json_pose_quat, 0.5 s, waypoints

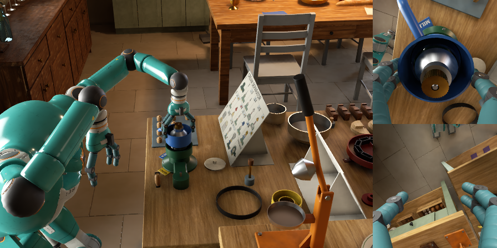R 357 -203 1113, 0 1 -100, 17 99 1, 86, tips 0 -53 145, 12 51 147, -12 51 147. L 447 370 908, -4 1 -100, 87 50 -3, 103, tips 0 62 146, 12 -58 147, -12 -58 147. Base. Camera 808 -1148 1871, -18 84 -51, 98 20 -2
{"right": {"position": [0.357, -0.203, 1.113], "rotation": [0.002, 0.086, 0.996, 0.006], "gripper": 0.086, "thumb": [0.000, -0.053, 0.145], "index": [0.012, 0.051, 0.147], "middle": [-0.012, 0.051, 0.147]}, "left": {"position": [0.447, 0.370, 0.908], "rotation": [0.020, -0.500, -0.866, 0.006], "gripper": 0.103, "thumb": [0.000, 0.062, 0.146], "index": [0.012, -0.058, 0.147], "middle": [-0.012, -0.058, 0.147]}, "base": [0.000, 0.000, 0.000]}

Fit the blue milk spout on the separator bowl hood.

{"right": {"gripper": 0.087, "thumb": [0.000, -0.052, 0.145], "index": [0.012, 0.052, 0.147]}, "left": {"position": [0.447, 0.370, 0.897], "rotation": [0.018, -0.500, -0.866, 0.006], "gripper": 0.088, "thumb": [0.000, 0.041, 0.147], "index": [0.012, -0.041, 0.148], "middle": [-0.012, -0.042, 0.148]}}
